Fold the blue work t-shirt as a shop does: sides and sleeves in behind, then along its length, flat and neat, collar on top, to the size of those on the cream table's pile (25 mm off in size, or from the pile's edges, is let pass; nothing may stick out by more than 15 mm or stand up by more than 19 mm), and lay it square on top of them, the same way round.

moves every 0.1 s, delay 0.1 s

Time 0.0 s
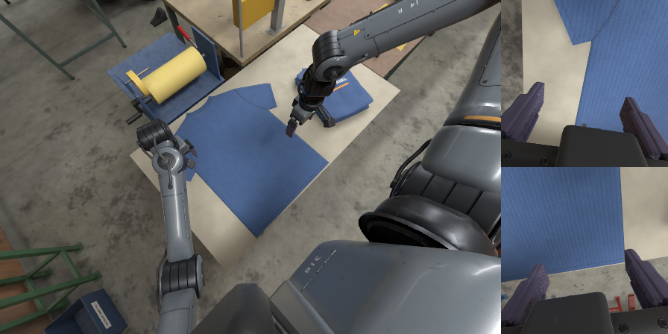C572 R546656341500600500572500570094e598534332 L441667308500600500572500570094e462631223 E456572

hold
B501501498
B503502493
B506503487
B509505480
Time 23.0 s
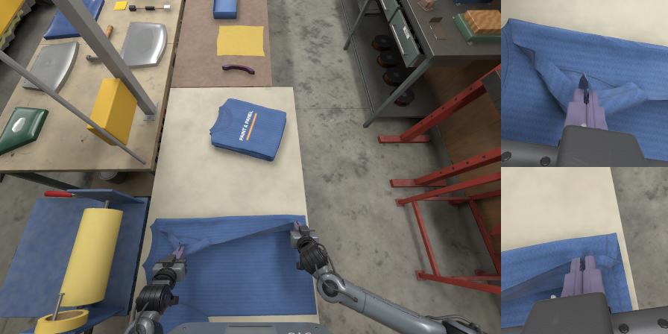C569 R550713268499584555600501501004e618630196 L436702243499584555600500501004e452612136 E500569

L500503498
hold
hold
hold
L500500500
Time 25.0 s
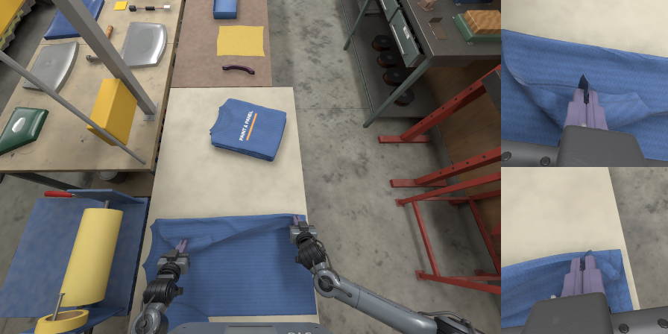C569 R550714274499579562600500501004e615632197 L436709250500578562600499501004e451618140 E500569

R501507501502500500500 L500512499501500500500
R500505501502500500500 L500510499501500500500
R500504501 L500508499501500500500
L500504499
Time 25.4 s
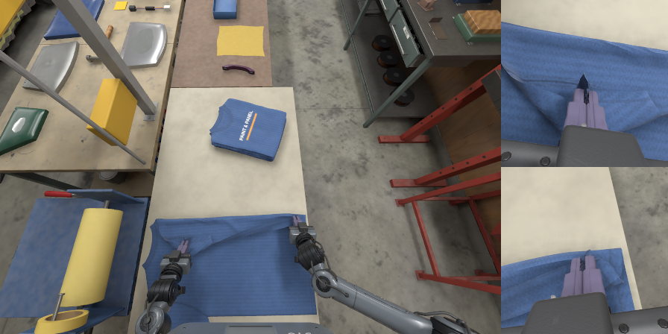C569 R551717274499577564600500501004e614633197 L436714249500577564600499501004e450620142 E500569

hold
hold
hold
hold
R500498500499500500500 L500496503499500500500
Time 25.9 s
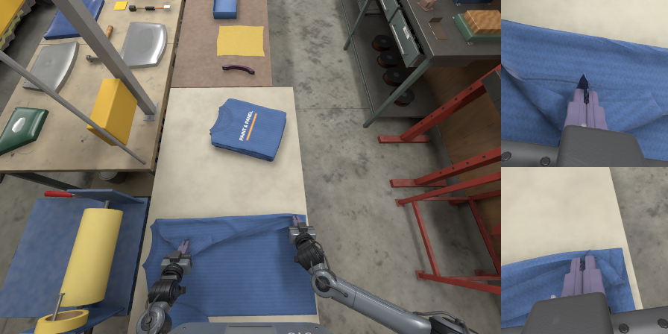C569 R551718274499577564600500501004e614633197 L436715249500576564600499501004e450620142 E500569

R500495501498500500500 L500491506498500500500
R500493503497501500500 L500486511497500500500
R500491504496501499500 L500481514496500500500
R500488505495500499500 L500477518494500501500
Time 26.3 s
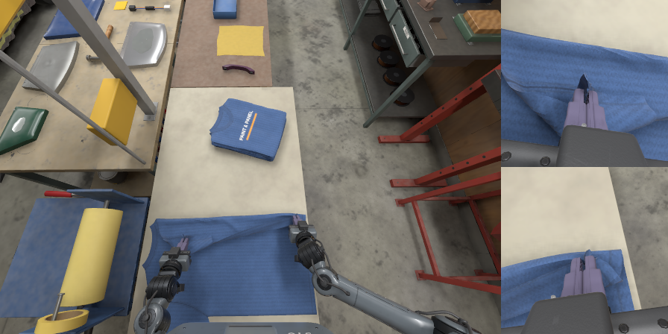C569 R551716275500579561600500501004e615633197 L436711252500579562600499501004e450621142 E500569

R500487506493500500500 L500474521493500501500
R501487508492500500500 L501472524493500500500
R500488509492500500500 L500472525493500500500
R499489510493500500500e503498506 L499472526492500500500
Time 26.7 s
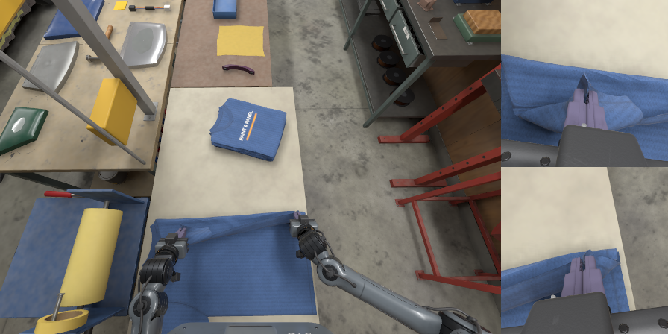C569 R551710278500585553600499501004e617631199 L436699262499585553600500501004e450625146 E500569

R500490511493500500500 L499472527492500500500
R500490513493500500500 L499472528493500500500
R499491513492500500500 L499472528493500500500
R499493513493500500500 L500475528493500500500
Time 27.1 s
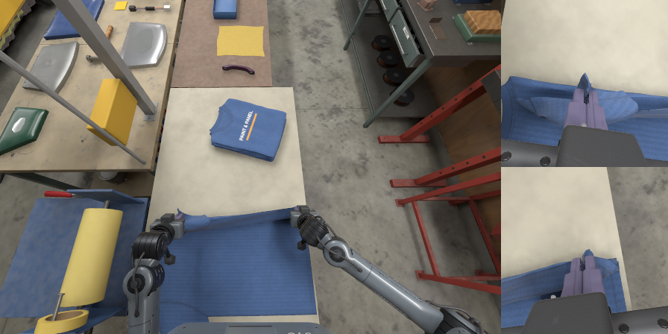C569 R550705283500590544600499501004e616632200 L435686274499590543600500501004e449635159 E500569

R500495513493500500500 L500481528493500500500
R500497513493500500500 L499490526493500500500
R500500513494500500500e462519501 L499496525494500500500
R500503513495500500500e469514507 L500501523495500500500
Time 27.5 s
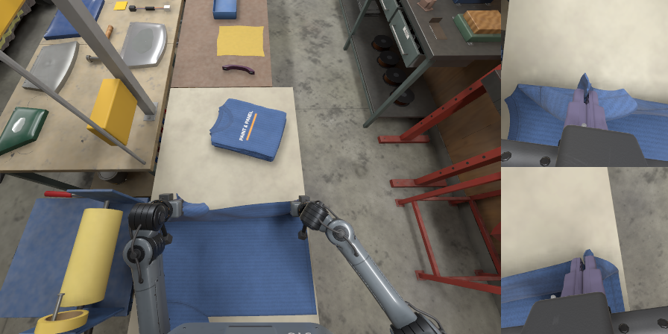C569 R551703289500594534600500501004e601641196 L435679286500594534600500501004e451645178 E500569

R501503512495500500500e472511509 L500504521496500500500
R500504509496500500500e478508509 L499506518496500500500
R499504508497500499500e484506508 L500506514497500500500
R500504506498500499500e489504506 L501506510498500500500
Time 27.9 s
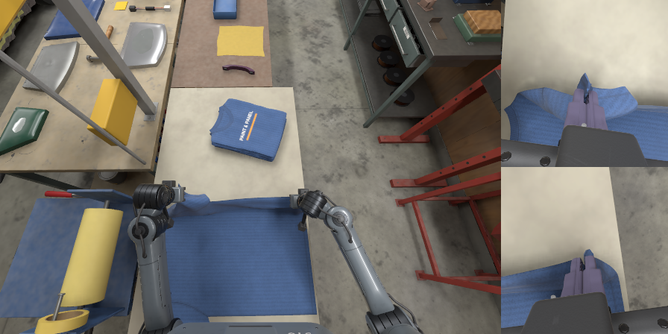C569 R551705294500596528600500501004e589646199 L435681295500596527600500501004e448649192 E500569

R500503504499500500500e493502505 L500505506
Re497501503 L500503503
hold
hold
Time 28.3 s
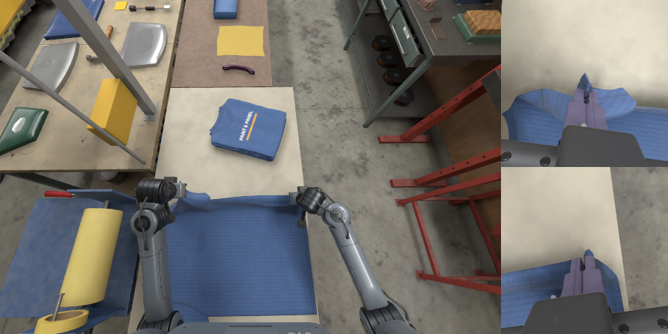C569 R551706296500597526600499501004e585647201 L435683297500596526600500501004e447650195 E500569

R499500500
hold
hold
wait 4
R500500499 L500500498
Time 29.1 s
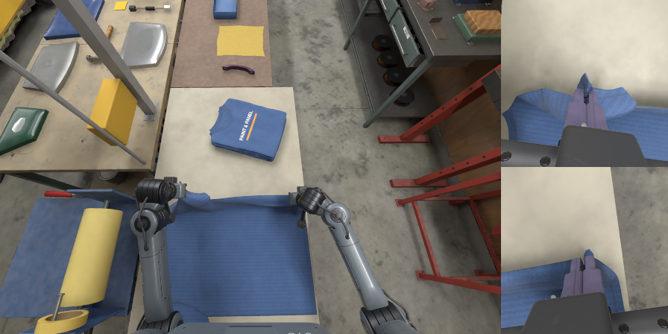C569 R550706296500596526600499501004e586647201 L435683297500596526600500501004e447650195 E500569

R501500498501500500500 L500500496501500500500
R501501497503500500500 L500500494503500500500
R501501496504500500500 L500501492504499500500
R500501495505500501500 L500502490505499500500
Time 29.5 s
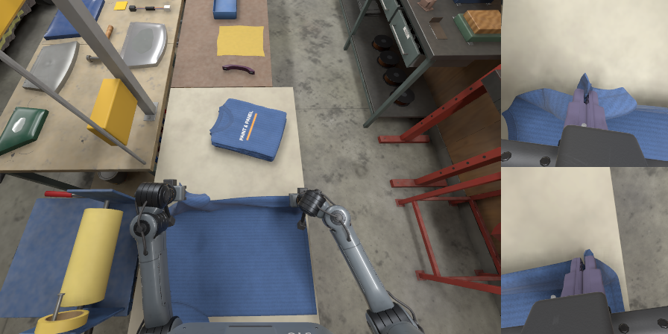C569 R551706295500596529600499501004e589646201 L435683295500596529600500501004e447649193 E500569

R500501494506500501500 L499502488506500501500
R500501493507500500500 L500504485507500501500
R500502492508500500500 L500505484508500500500
R500502491509500501500 L500506483508500500500
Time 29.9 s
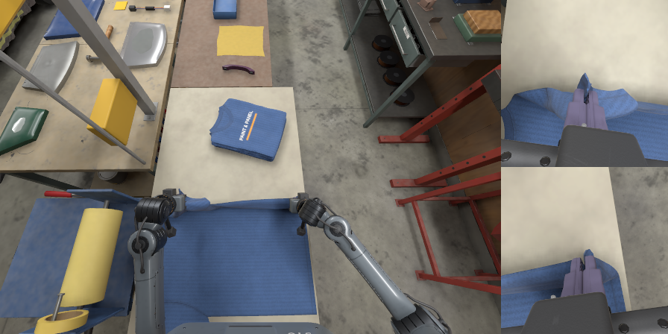C569 R551707292500592538600500501004e602641200 L435685289499592538600501502004e445647181 E500569

R501503491509500501500e531480509 L501507482509500500500e496485464
R500503491508500500500e523483510 L499510481509500500500e495482463
R501503491509500500500 L500512481509500500500
R500503491509500500500 L500514481509500500500
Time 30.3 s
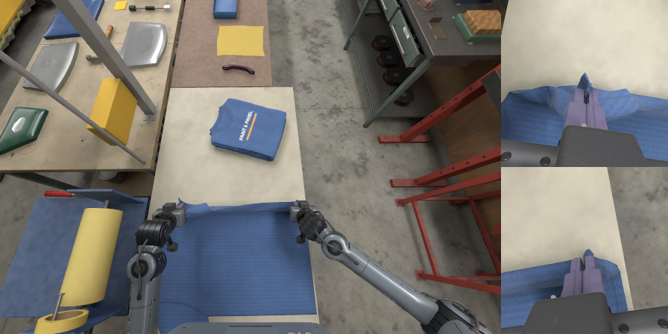C569 R551708288499587550600500501004e615633204 L435688281499587550600500502004e443640166 E500569

R501503490509500500500 L500515480509500500500
R502503492509500500500 L500515481509500500500
R502503492509500500500e500501498 L500515481509500500500
R500502492509501500500e498502497 L500514481509500501500
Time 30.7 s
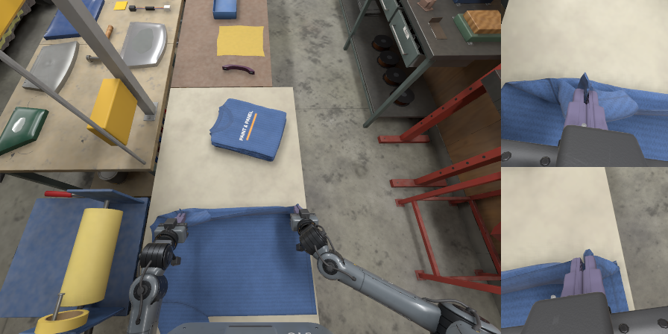C569 R551709284499579561600501501004e618631204 L435695273499579561600500502004e442631153 E500569

R501502492509501500500 L501513480508500501500
R501502492508500500500 L500514480508500500500
R500502493508500500500 L500514480508500500500
R500502493508500500500 L500513481508500500500
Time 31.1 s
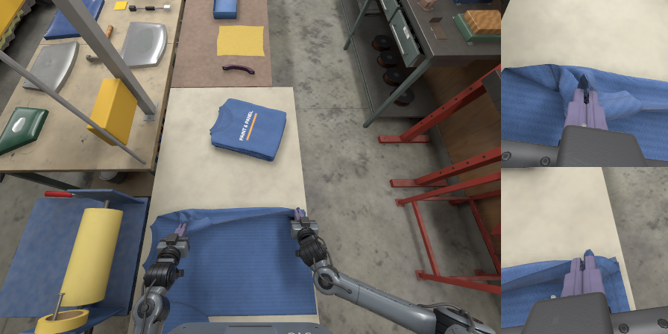C569 R552710280499571571600501501004e617631201 L436701264499571571600500502004e443624144 E500569

R500502492508500500500 L500513482508500500500
R501501494507501500500 L500511484507500500500
R500501495506501500500 L500508487506500500500
R500501496505500500500 L500507490504500500500
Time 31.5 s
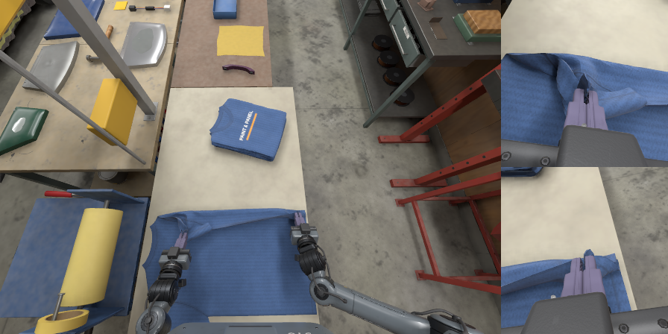C569 R552711277499562578600501501004e614633198 L436706256499562578600500502004e443620141 E500569

R500501496504500500500 L500505493503500500500
L500503495503500500500
R500500498502500500500 L500503496
hold
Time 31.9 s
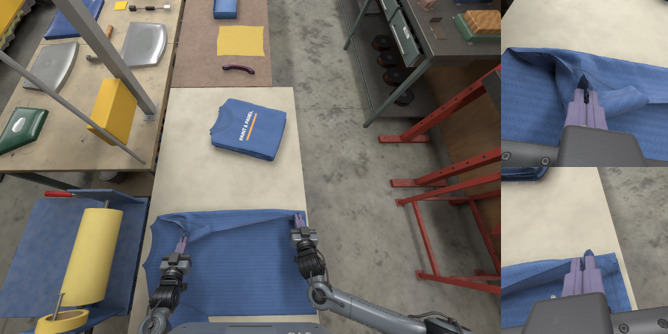C569 R552711276499558581600500501004e613634196 L436708253499558581600500502004e443618140 E500569

hold
hold
L500500500
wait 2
L500500499
R500500499 L500501497501500500500
R500501498 L500502496
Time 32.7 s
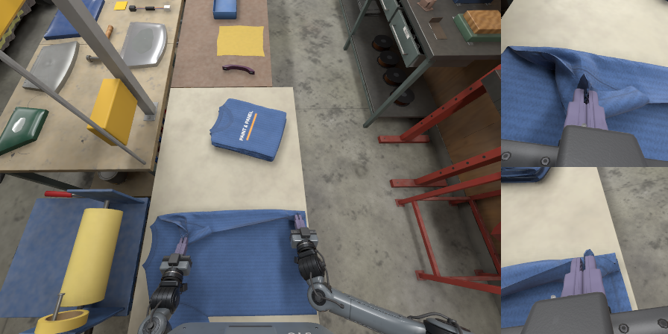C569 R552711276499557582600501501004e612634196 L436709253499558581600500502004e443618139 E500569

R500501497 L500502494
R501501498 L500502494
R501501498 L500502494
R501501498500500499500 L500501494
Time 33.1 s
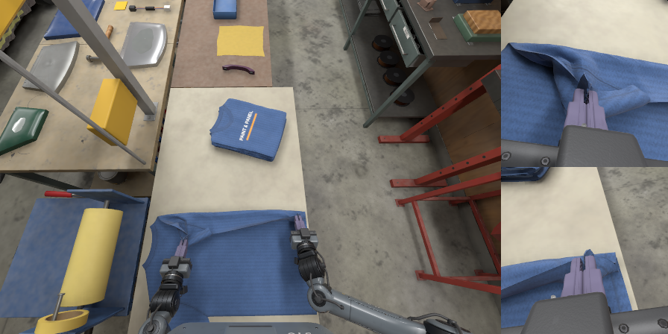C569 R552712275499557582600501501004e612634195 L436710251499557582600500502004e443617139 E500569

R500500497 L500501494
L500502496
R500500499 L500501497501501501500
L500500499
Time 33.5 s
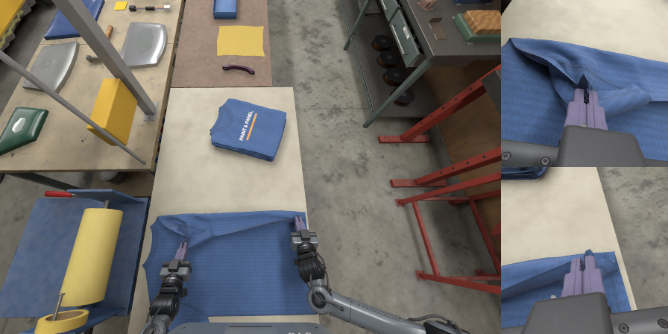C569 R552712274499557582600500501004e612634195 L436710248499557582600500502004e443616138 E500569

L500500499500500500500
hold
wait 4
R500500500500500500536 L500500500500500500536
hold
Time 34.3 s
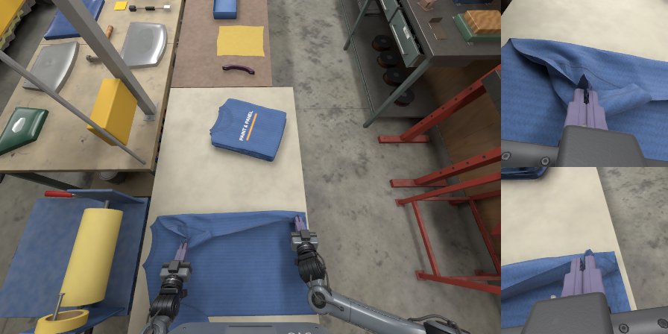C569 R552712274499557582600500501004e612634195 L436710248499557582600500501004e443616138 E500569

hold
hold
hold
hold
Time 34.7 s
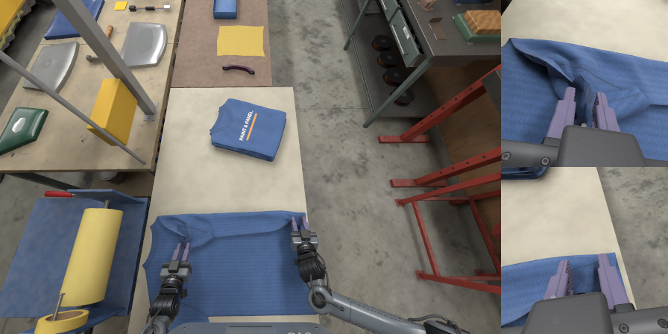C569 R552712274499557582600500501040e612634195 L436710248499557582600500501031e443616138 E500569

hold
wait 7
R500499500497499500500 L500499500497500500500
R501497499495499500500 L499498500495500500500
R502495500493500500500 L499496501492500500500
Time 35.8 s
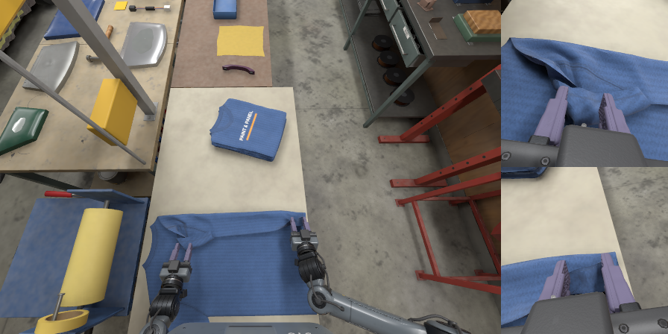C569 R552712273499559581600500502040e613634195 L436710248499558581600501501040e443616138 E500569

R501495500490500500500 L499495501489500500500
R501494501487500500500 L499494503486500499500
R501493501485500500500 L500494503484500499500
R501494500485500500500e514489514 L499494503483500500500
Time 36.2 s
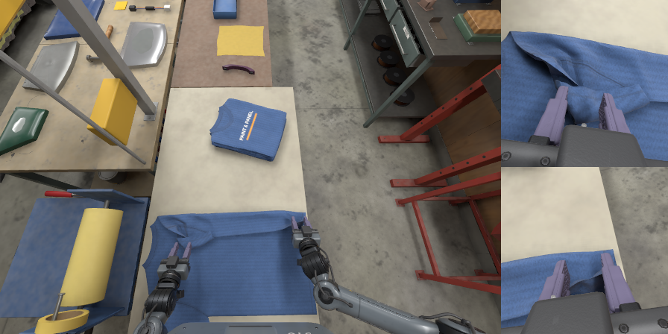C569 R552709273499570571600500502040e617630197 L435708248499571571600500501040e442615137 E500569

R501495500485500500500e514489514 L499495502483500500500
R501497500485500500500 L499496503484500500500
R500498500485500500500 L499497503485500500500
R499498500485500500500e496503489 L499497502486500500500
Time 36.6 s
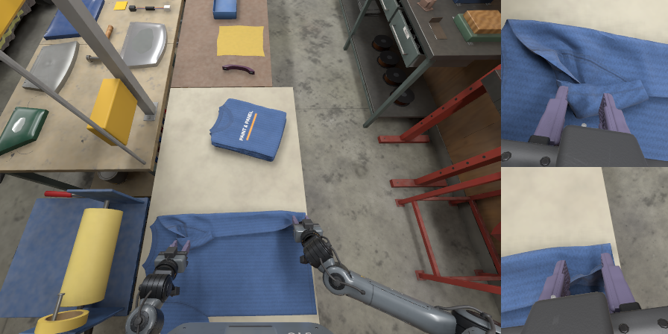C569 R553707273499585553600500502040e623626202 L435706249500586551600500501040e441619140 E500569

R500498501486500500500e480515474 L499498502487500500500
R500498500486500500500e461528465 L498498502487500500500
R502499500486499500500 L498498502488500500500
R503500500487500500500 L499498503489500500500
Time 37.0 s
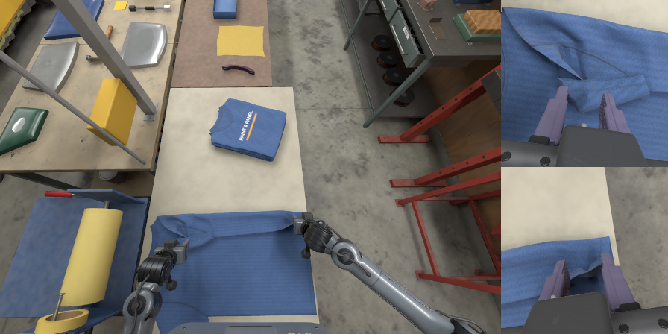C569 R553706274499594534600500501040e615632194 L435705250500595532600500501040e439626147 E500569

R502500499488500500500 L500498503489500499500
R501500500489500499500 L499498503489499500500
R500500501488500499500 L499499503489500500500
R498500501487500500500 L498499503489500500500
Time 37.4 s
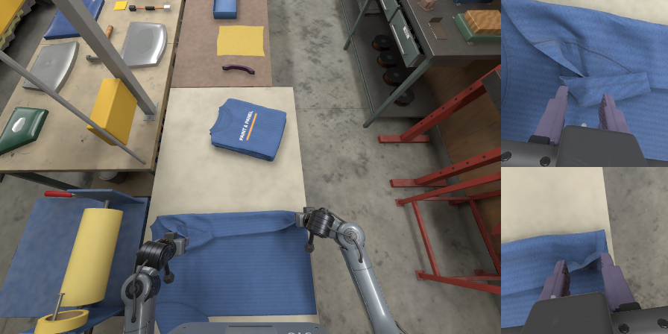C569 R555705274500598517600500501040e582646186 L434703252500599516600500501040e446634156 E500569

R496500500489499500500e435503516 L500498503490500500500
R497500500492499500500 L500499502492500500500
R499500500495500500500 L501500501495500500500
hold
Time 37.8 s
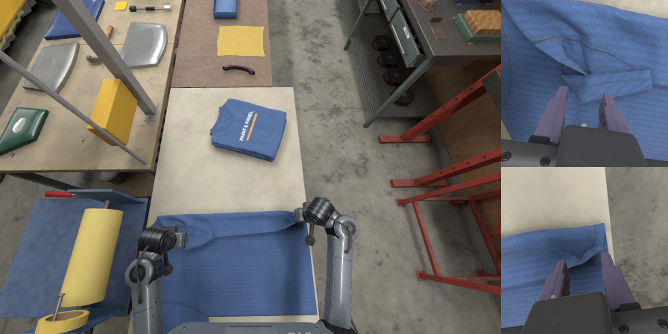C569 R554706274500600501600500501040e552648192 L434703253500600501600500501040e453639165 E500569

hold
hold
R500500502 L502501503500500500540
R499501503 L502501507500500500540
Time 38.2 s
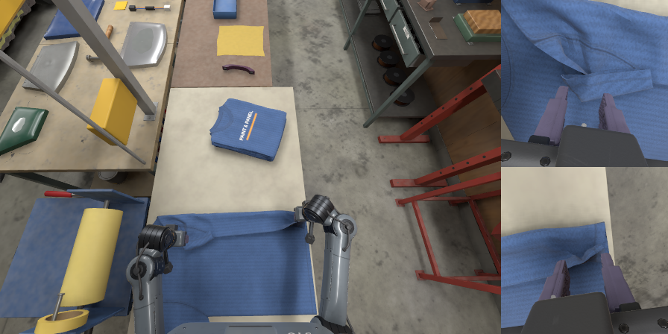C569 R554705274500600500600500501040e551648193 L434703253500600500600500501040e452640166 E500569

R499502505 L503502512500500500540
R499502506 L505503515500500499540
R498503508 L506504518500500499540
R498505508 L507506519
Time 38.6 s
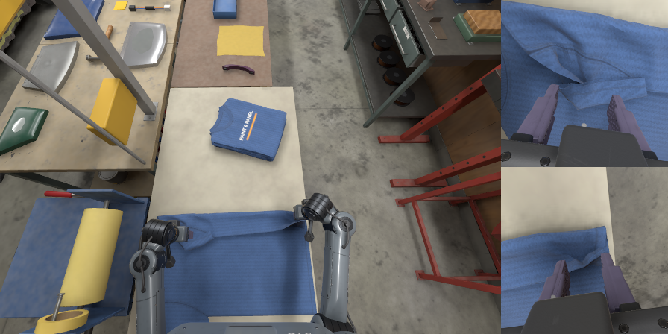C569 R554706276500600500600500501040e552649194 L435704258500600500600500501068e451642170 E500569

R498507508 L506508518
R498508506 L505510515
R499509504 L505511510
R500510503 L504512506
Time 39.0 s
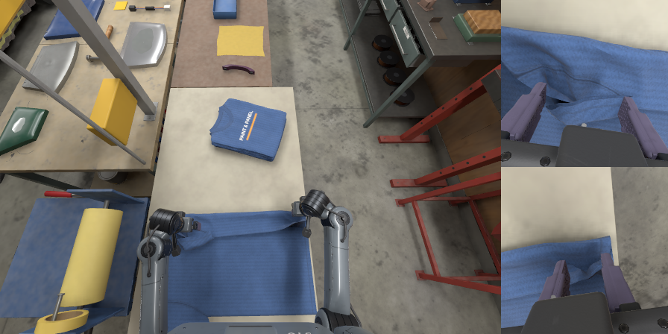C569 R553709279500600500600500501040e557650197 L438707265501600499600500501094e446645177 E500569

R500513501 L503515502501500500500
R499516500 L502518501
R500515499500499500500 L501519500
R500512500 L501516500
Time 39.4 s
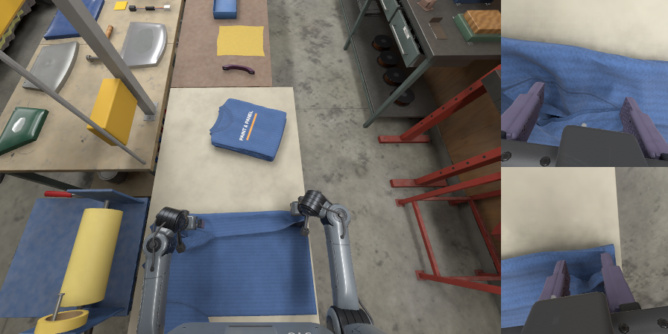C569 R553715280500600500600500501040e565650199 L439714267500600500600500501094e442646178 E500569

R500509498500500500500 L501511496
R501505495 L500507491
R501503491 L500505486
R500502489 L500504482
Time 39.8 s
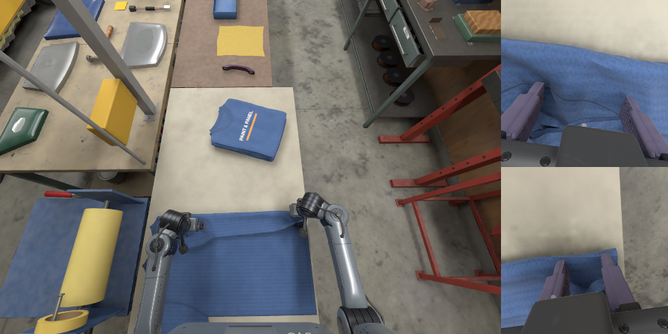C569 R553719279500600499600500502040e571650199 L440720265500600500600500501094e439645177 E500569

R500502489 L500502481
R501501490 L500500481
R501501489 L501500481
R501501488e509497492 L501500479
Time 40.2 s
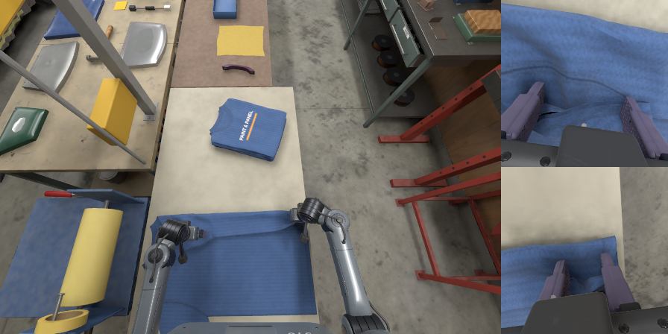C569 R553720274500600500600500502040e573649195 L439720257500600500600500501094e437642170 E500569

R501501488e509497492 L500500477
R501501488 L500500476
R500501487 L500500475
R500500486 L500500474
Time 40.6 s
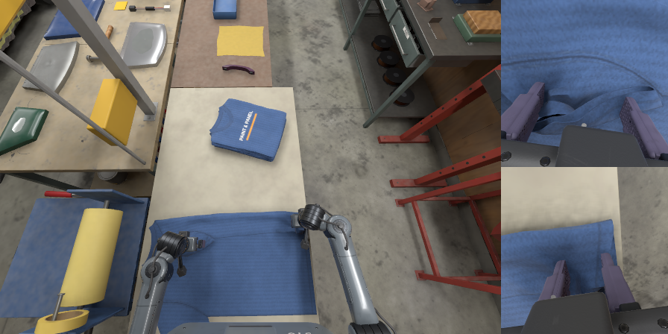C569 R554720269500600500600500502040e576648191 L440721247501600500600499501094e435638162 E500569

R501500487 L501501475e486486482
R502501487 L500501475
R501501487 L499500476
R501500487 L501500476
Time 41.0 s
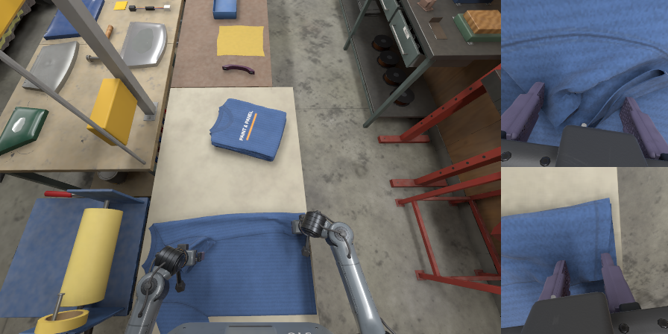C569 R554720263500600500600500502040e579646186 L440721236500600500600500501094e429631153 E500569

R501500488 L501500477
R500501488 L500500479
R500500489 L500500481
R501500490 L500500483
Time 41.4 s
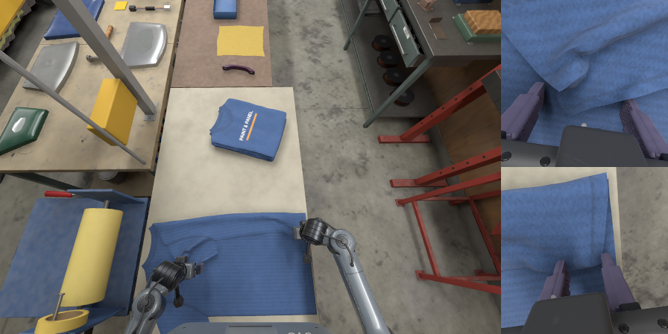C569 R554721257500600499600500502040e583644181 L440721226500600500600500501094e424624147 E500569

R500499491 L500498486
R500496492 L501496488
R500493494 L500494491
R500492495 L500492494
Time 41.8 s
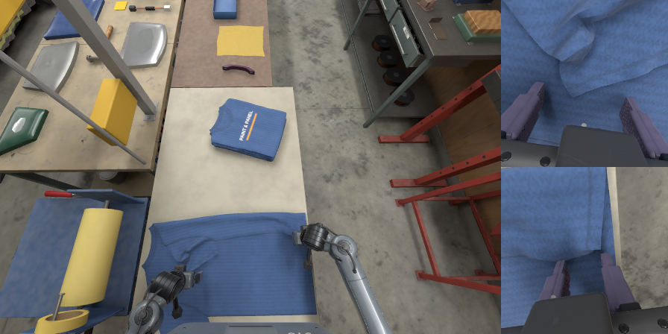C569 R554720253500600500600500502040e585643178 L440720219501600500600499501094e421619143 E500569

R500493497 L500493496
R500496498 L500495497
R501498499
hold
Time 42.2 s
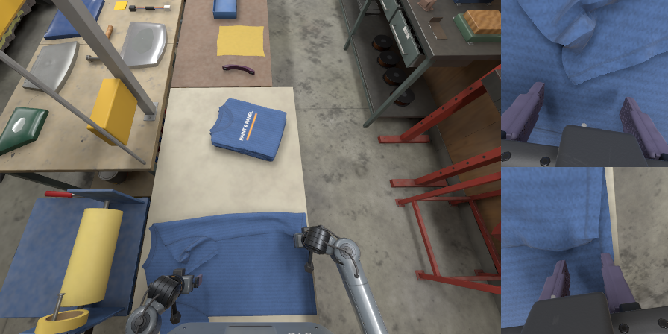C569 R554717252500600500600500502040e581642175 L440717217501600500600499501094e421616141 E500569

hold
hold
L499500502500501500491
L499500505500502500500
L498501507500504500500
